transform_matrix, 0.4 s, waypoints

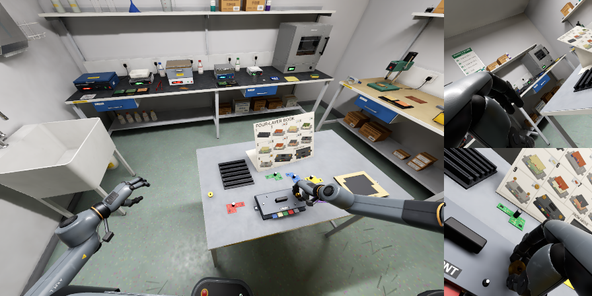R 513 -365 54, 0 0 -100, 98 21 0, 17, tips 15 30 123, 25 63 124, 6 65 124, -13 42 57. L 438 361 172, 59 -27 -77, -69 32 -64, 46, tips 17 -15 123, 26 -78 125, 6 -78 125, -13 -40 67. Base. Head 3 45. Camera 131 3 753, 71 3 -70, 5 -100 0
right matrix: -0.208 0.978 -0.003 0.513 0.978 0.208 0.003 -0.365 0.004 -0.003 -1.000 0.054; gripper: 0.017; thumb: 0.015 0.030 0.123; index: 0.025 0.063 0.124; middle: 0.006 0.065 0.124; ring: -0.013 0.042 0.057
left matrix: -0.419 -0.695 0.585 0.438 -0.908 0.322 -0.267 0.361 -0.003 -0.643 -0.766 0.172; gripper: 0.046; thumb: 0.017 -0.015 0.123; index: 0.026 -0.078 0.125; middle: 0.006 -0.078 0.125; ring: -0.013 -0.040 0.067
base: 0.000 0.000 0.000
head: 0.047 0.779

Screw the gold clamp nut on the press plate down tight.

right matrix: 0.298 0.955 0.003 0.517 0.955 -0.298 0.001 -0.364 0.002 0.003 -1.000 0.056; gripper: 0.003; thumb: 0.021 0.060 0.111; index: 0.024 0.048 0.119; middle: 0.006 0.049 0.117; ring: -0.013 0.043 0.056
left matrix: -0.415 -0.699 0.582 0.438 -0.910 0.315 -0.271 0.361 0.006 -0.642 -0.767 0.171; ring: -0.013 -0.041 0.066
head: 0.045 0.779
